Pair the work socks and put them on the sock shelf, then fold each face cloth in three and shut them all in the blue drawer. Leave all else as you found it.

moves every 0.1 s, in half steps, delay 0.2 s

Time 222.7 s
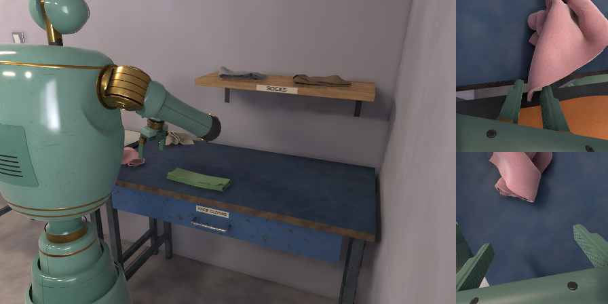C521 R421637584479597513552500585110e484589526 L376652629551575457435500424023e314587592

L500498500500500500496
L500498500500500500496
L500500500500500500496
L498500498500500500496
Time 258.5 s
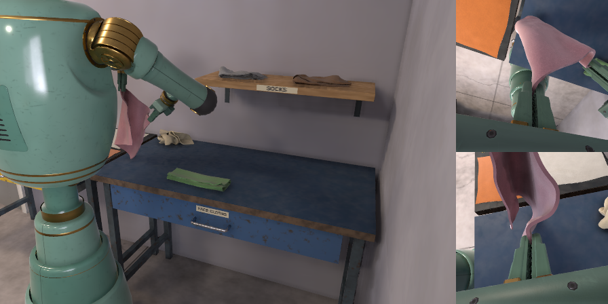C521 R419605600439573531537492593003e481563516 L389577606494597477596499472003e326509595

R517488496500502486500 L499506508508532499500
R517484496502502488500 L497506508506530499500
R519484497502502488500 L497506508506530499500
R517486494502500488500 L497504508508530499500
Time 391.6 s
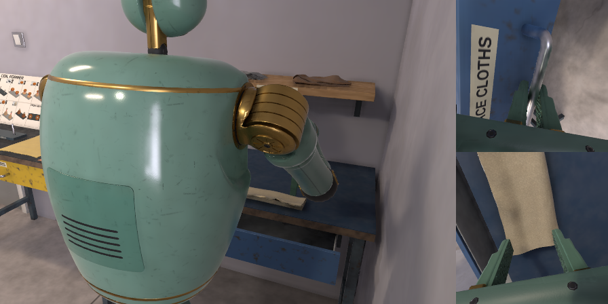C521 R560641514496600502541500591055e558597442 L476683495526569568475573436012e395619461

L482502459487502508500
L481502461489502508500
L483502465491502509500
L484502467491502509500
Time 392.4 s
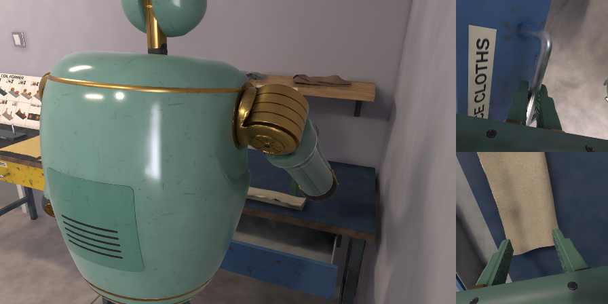C521 R560641514496600502541500591055e558597442 L470684480521581555470559425012e389619453

L489502480493502507500
L490502482495502505500
L492502487497502506500
hold
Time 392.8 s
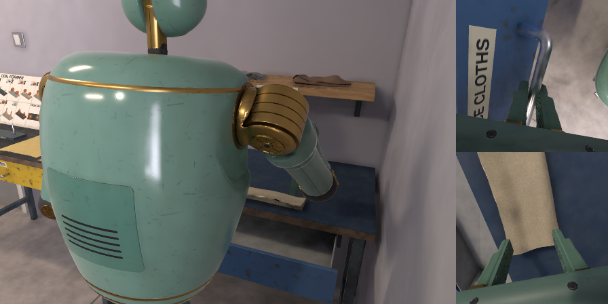C521 R560641514496600502541500591055e558597442 L468684475519584551469554422012e388619451

L494502497499502504500
hold
hold
L500500500500500500500
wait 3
L500500500500500500515
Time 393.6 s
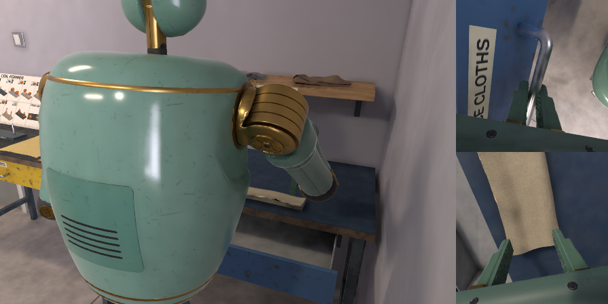C521 R560641514496600502541500591055e558597442 L468684474519585550469553421012e388619450

L500500500500500500510
hold
L500498500
L499496496498502502500
L494488489491502507500
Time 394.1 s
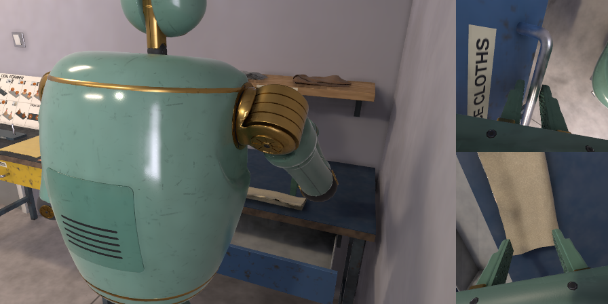C521 R560641514496600502541500591055e558597442 L468684474519585550470553421022e388619450

L492482487484502510500
L494480487482502510500
L496480487481502507500
L495474493477502503500
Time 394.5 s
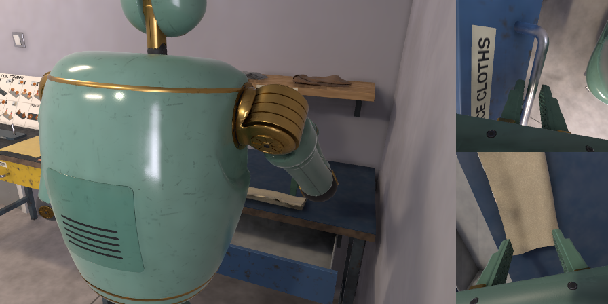C521 R560641514496600502541500591055e558597442 L467682473516589544466546418022e387619450

L494468497476506499500
L496468497476508499500
L496468497476508499500
L496466497474508498500
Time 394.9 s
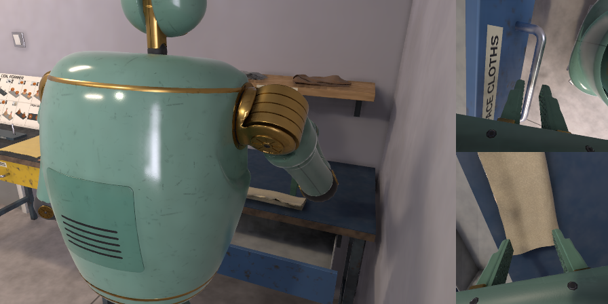C521 R560641514496600502541500591055e558597442 L466676471515595528463531413022e386618450

L496466499474508498500
L496468501477510495500
L498468502479512493500
L500466502479514493500
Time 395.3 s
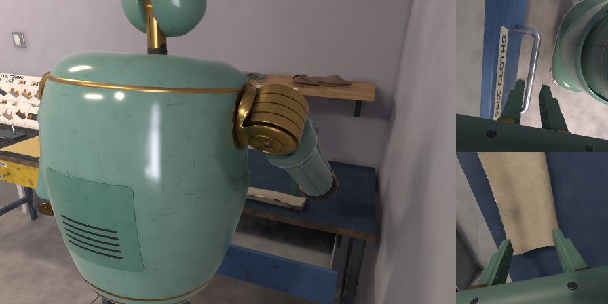C521 R560641514496600502541500591055e558597442 L465670470517598511458517411022e384617454

L500464502479514493500
L498464502479512493500
L498466502479512491500
L499466504477512491500
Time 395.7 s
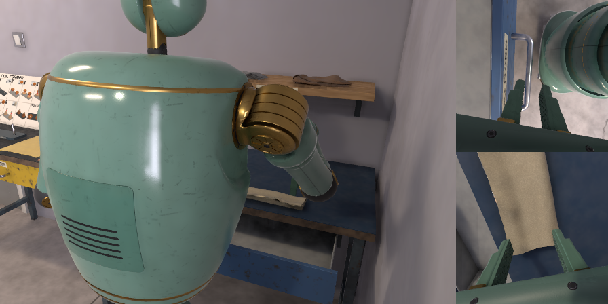C521 R560641514496600502541500591055e558597442 L465661471523597490449503414022e382615460

L506466511481510493524
L520468531490502499500
L532470547496496499500
L535472552498492500500
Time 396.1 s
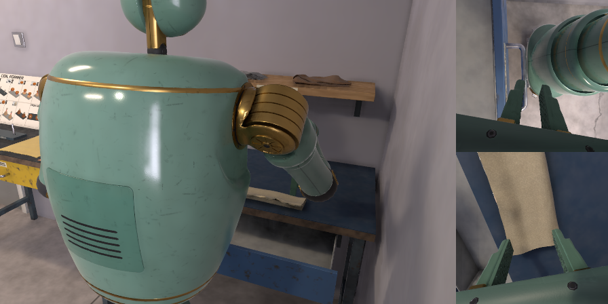C521 R560641514496600502541500591055e558597442 L465654472527592473442494419022e380613468

L533472551498492502500
L535474552500492502500
L539476550502492502509
L546478547507494505500e556494534
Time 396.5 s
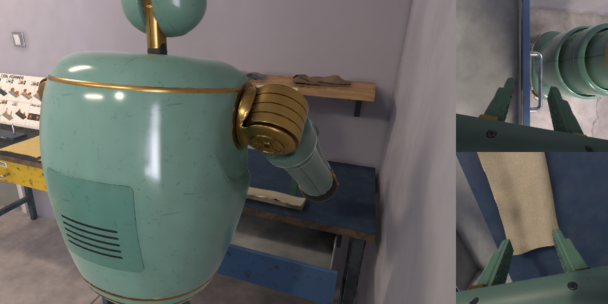C521 R560641514496600502541500591055e558597442 L472648483528592472445491417046e388611479

L550482548513494508500e566494532
L554484546515494508500
L556486546513494508500
L556486548513494508500
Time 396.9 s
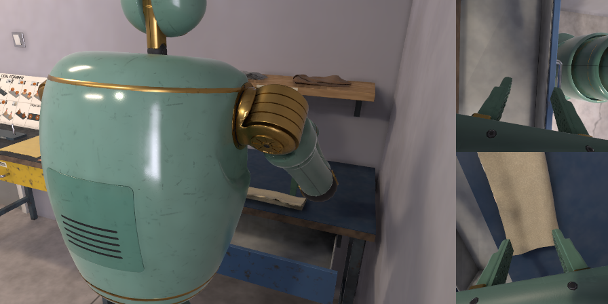C521 R560641514496600502541500591055e558597442 L482643494525594478450493414055e400609487

L545488541513496508500
L523492520
hold
hold
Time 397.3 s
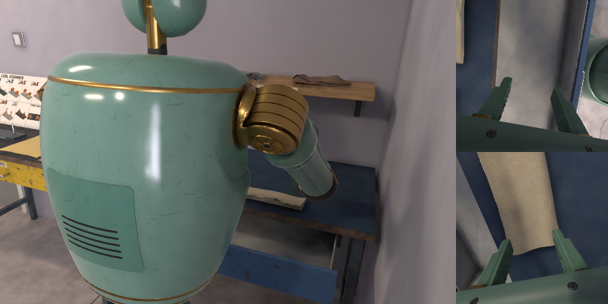C521 R560641514496600502541500591055e558597442 L494640504519597488454498411055e415605494

hold
hold
R500500500500500500497 L523500524503498505497
L545502549505496509500e563480509
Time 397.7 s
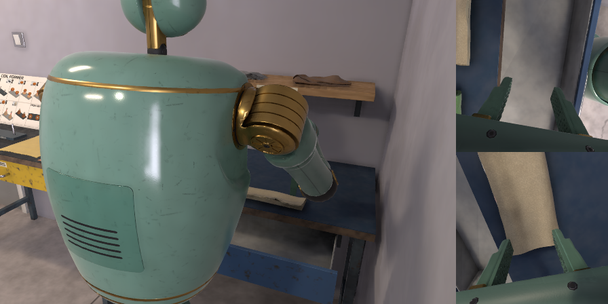C521 R560641514496600502541500591055e558597442 L494640505519597489454499411055e416605494

L556502559505494509500e576474509
L556500559505494509500e575468511
L555500556507496507500
L553502556507496507500
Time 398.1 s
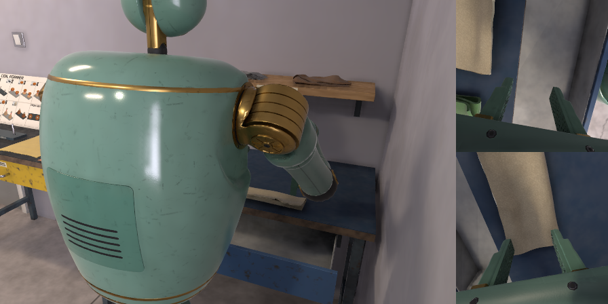C521 R560641514496600502541500591052e558597442 L502641513514599491456499410052e427601496

R500506500 L545510553507496507500
R500512500500498500500 L538516548505496505500
R500516500 L536518544503496505500
R502516502500498500500 L534518541505498505500
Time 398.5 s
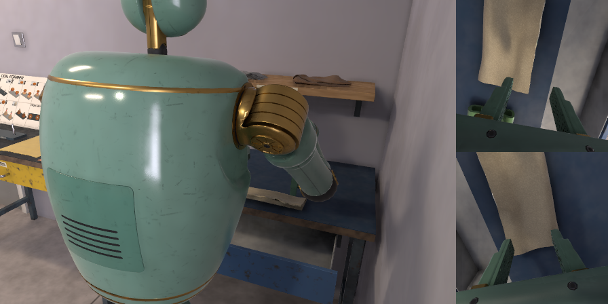C521 R560642515496600502541500591052e558597442 L513642526508600495459499409052e443591498

R504518503500498500500 L521518525
R502520500 L507520509
R498522500 L499522504
R498520500 L502518500
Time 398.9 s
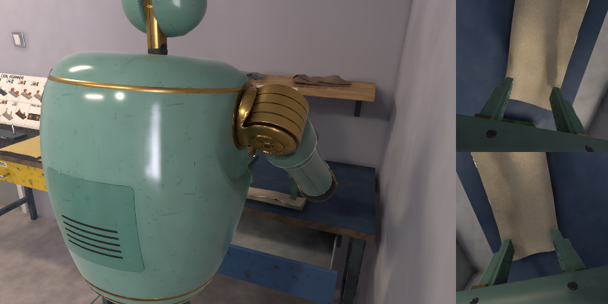C521 R561646515495600501539501592052e557597443 L520647533504600497460499408052e456581496

R500512498 L502510500
hold
R500500500
R500500500
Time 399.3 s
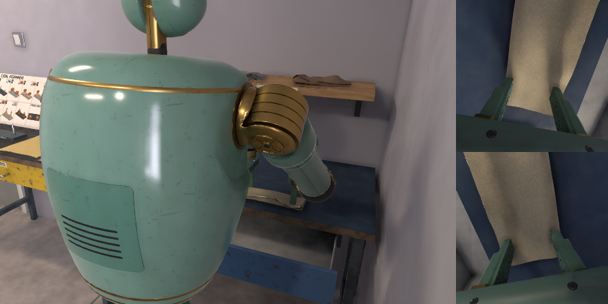C521 R561650515496600501539501592052e557598442 L520650534505600498460500408052e458580495

hold
hold
R500502498 L498502498
L500504498
R500504500 L500504500
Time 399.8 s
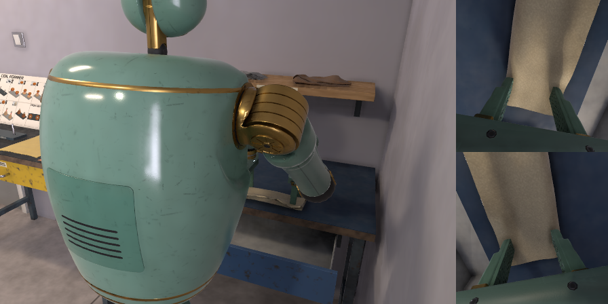C521 R561650515496600501539501592052e557598443 L520651534505600498460500408052e458580495

hold
R498502498 L500502498
R498502498 L500504498
hold
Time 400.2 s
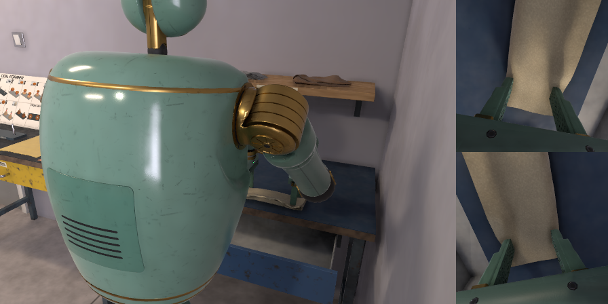C521 R561651515495600501539501592052e557598443 L520651534505600498460500408051e459580495

R500504500
L500502498
L500504498
hold
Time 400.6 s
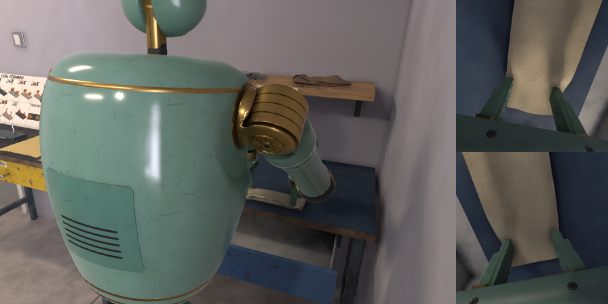C521 R561651515495600501539501592052e556598443 L520652534505600498460500408051e459580495

R500504498500500500497 L500502500500500500497
hold
R500504498500500500497 L498504500500498500497
R500504500
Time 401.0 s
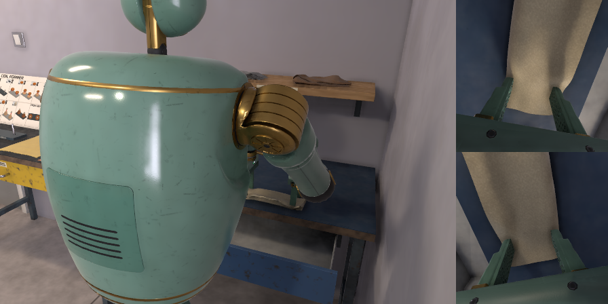C521 R561651515495600501539501592049e556598443 L520652534505600498460500408049e459580494

R500502500500500500497 L498504500500500500497
R498502500
R500504500500500500497 L500504500500500500497
R500504500
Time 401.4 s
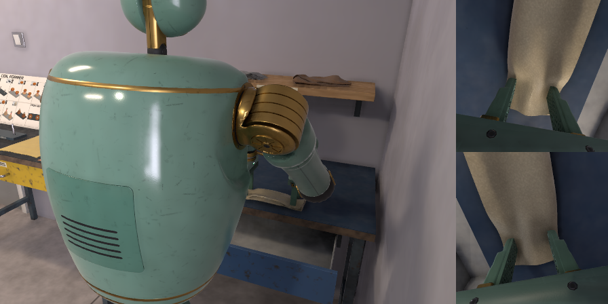C521 R561652515495600501539501592043e556598443 L520653534505600498461500408044e459580494

R500502500500500500497 L500504500500500500497
R500504500
R500504500502500500497 L500504502500500500497
hold
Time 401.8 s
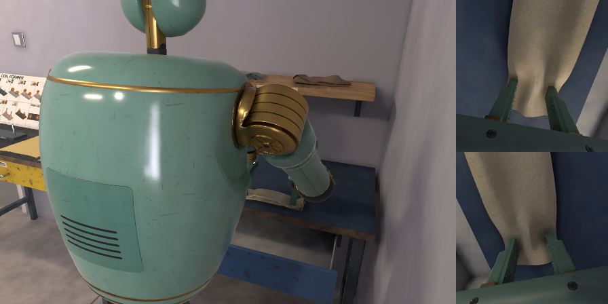C521 R561652515495600501539501592038e556598443 L520653534505600498461500408039e460579494

R500504500500500500497 L498504500500500500497
hold
R500504500500500500497 L500506502500500500497
hold
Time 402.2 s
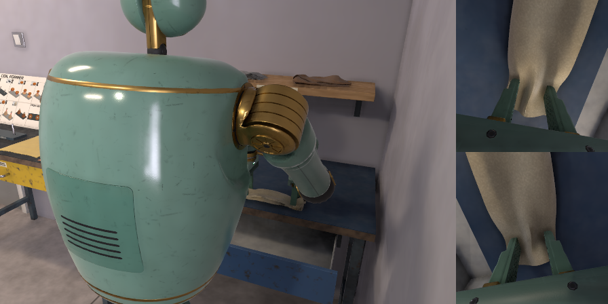C521 R561652515495600501539501592034e556598442 L520653534505600498460500408035e460579494

R500506500500500500497 L498504500502498500497
hold
R500504502500500500497 L498506502500500500497
L500506502
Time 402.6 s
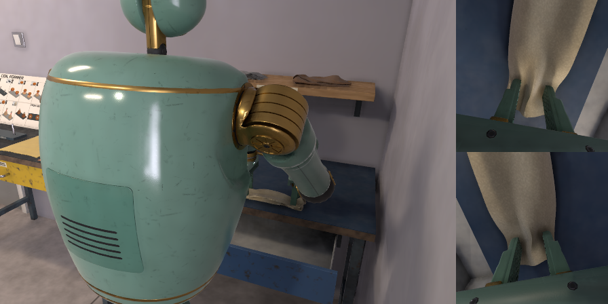C521 R560652515495600501539501592030e556598443 L520653534505600498461500408031e460579494

R500504500500500500497 L500506502500500500497
hold
L498504502500500500497
hold
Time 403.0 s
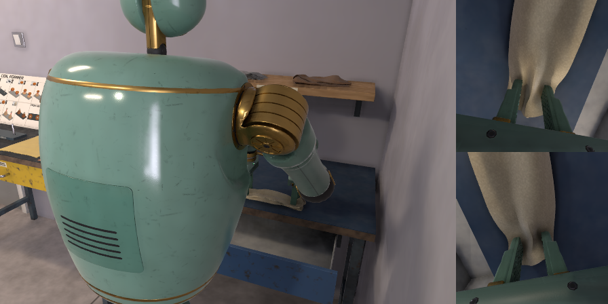C521 R560652515495600501539501592027e556598443 L520653534505600498461500408028e460579494

R500506500500500500497 L498506500500500500497
hold
R500504500500498500497 L498506502500500500497
hold
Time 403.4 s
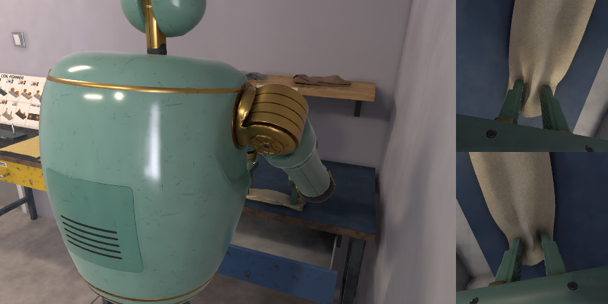C521 R560652515495600501539501592025e556598443 L520653534505600498461500408025e460579494

R502504502500500500497 L500506502500500502497
hold
R502506500500500500497 L498504502502500500497
R500506500
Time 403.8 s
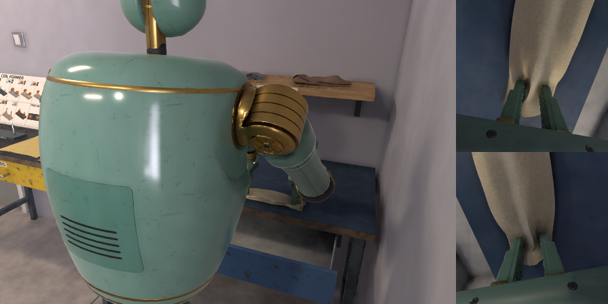C521 R560652515495600501539501592023e556598443 L520653534505600497461500408022e461578494

R500504500500500498497 L498506502500500500497
hold
R502506500500500500497 L500506502500500500497
hold
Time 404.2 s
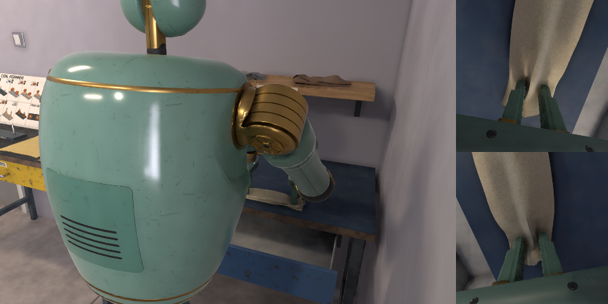C521 R560652515495600501539501592020e556598443 L520653534505600498461500408020e460579494

R500504500500500500497 L498506502500500500497
hold
R502506500500500500497 L498504502502500500497
hold
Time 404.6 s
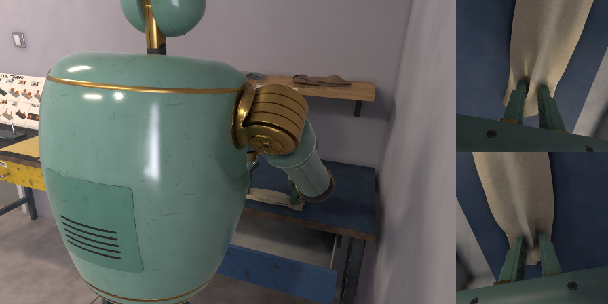C521 R560652515495600501539501592019e556598443 L520653534505600498460500408018e461579494

R500506500500500500497 L498506502500498500497
R500504500
R502504500500500498497 L500506502500500500497
R502506500500500498497
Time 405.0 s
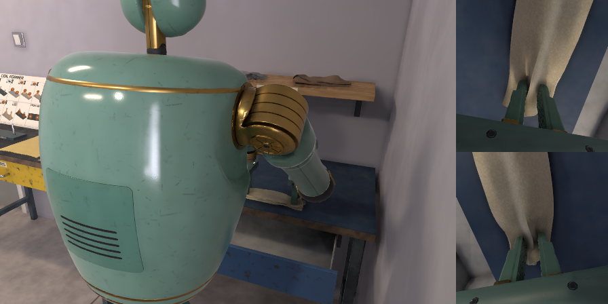C521 R560652515495600501539501592018e556598443 L520652534505600498461500408016e460579494

R500506500500500500497 L498506502500500500497
hold
R502504500500500500497 L498506502500500502497
hold
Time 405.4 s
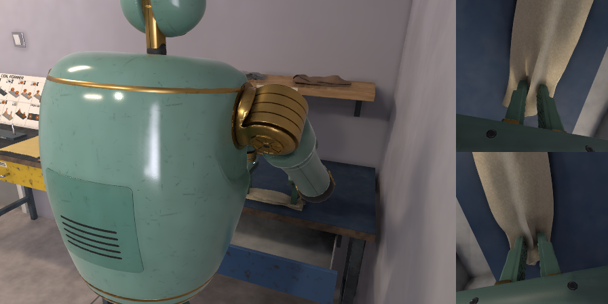C521 R560652515495600501539501592017e556598443 L520652534505600498461500408015e460579494

R502506500500500500497 L500506502502500500497
hold
R500504500500500500497
hold
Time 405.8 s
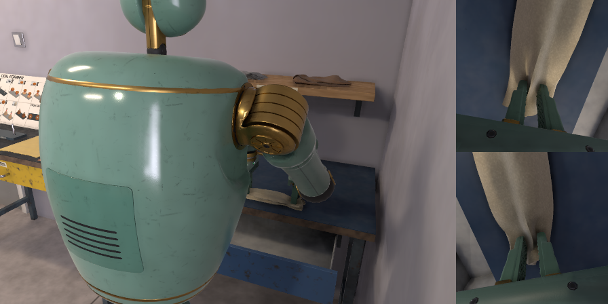C521 R560652515495600501539501592016e556598443 L520652534505600498460500408015e461579494

R502506500500500500497
R500504500 L498504502
R500496500500500498497 L498496500
R500488498500500498497 L498490498500498500497
R499482496500500500497 L499484496500500500497
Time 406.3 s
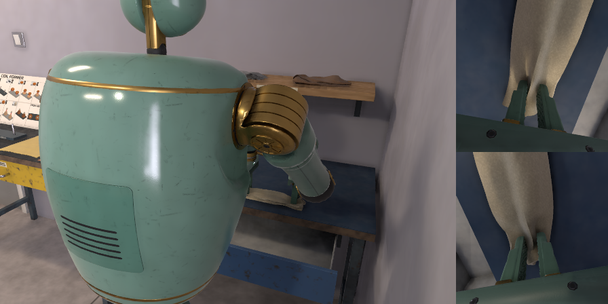C521 R560652515495600501539501592015e556598443 L520652534505600498460500408015e460579494

R499478494500502500497 L497478493500500500497
R497478490500502500497 L494476489500500500497
R494476487500500500497 L494476485500500500497
R492474485500500500497 L494476485
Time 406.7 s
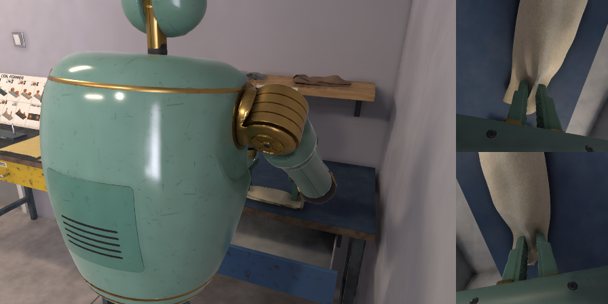C521 R560648514496600501539501592013e557598442 L520648532505600498461500408012e457582495

R494476487500500500497 L494476485500500500497
R497484492 L495484491
R499494496500500500497
R500500500
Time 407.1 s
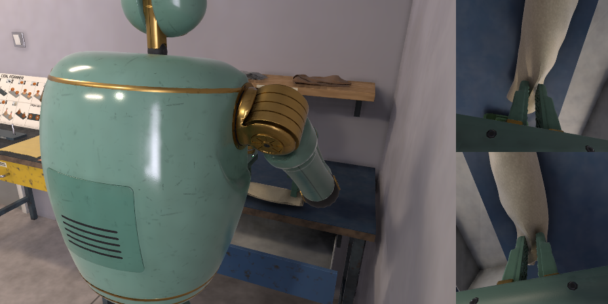C521 R559643511496600502539500592013e558600439 L519643530505600499461501408011e452586496

hold
hold
hold
hold
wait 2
